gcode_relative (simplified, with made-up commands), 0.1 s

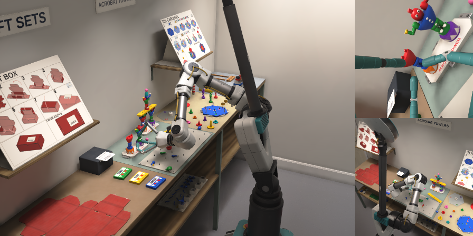R 668 90 78, 97 -7 -24, -23 13 -96, 33, tips 0 -23 167, 20 12 167, -20 12 167. Camera -229 1682 1002, 35 -84 -40, -92 -39 0

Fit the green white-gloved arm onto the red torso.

G91 G1 X-6.6 Y-2.1 Z-2.5 A2.4 B3.4 C-0.7 S27.8
M100 (thumb) 0.0 1.4 -1.3
M100 (index) -2.0 -1.1 -1.2
M100 (middle) 2.0 -0.9 -1.4
